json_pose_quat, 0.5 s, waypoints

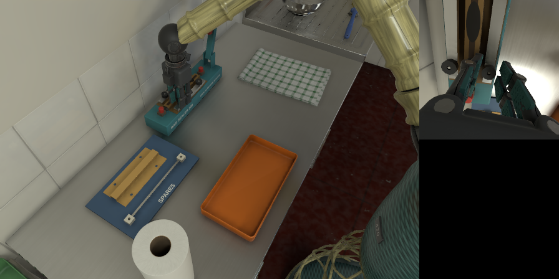R 798 -359 91, 0 0 -100, -89 45 1, 33. Base. Camera 520 365 832, 15 -60 -78, -97 -23 -1
{"arm": {"position": [0.798, -0.359, 0.091], "rotation": [0.001, 0.526, -0.850, -0.003], "gripper": 0.033}, "base": [0.000, 0.000, 0.000]}

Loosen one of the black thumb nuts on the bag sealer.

{"arm": {"position": [0.798, -0.358, 0.091], "rotation": [0.003, -0.045, -0.999, -0.002]}}
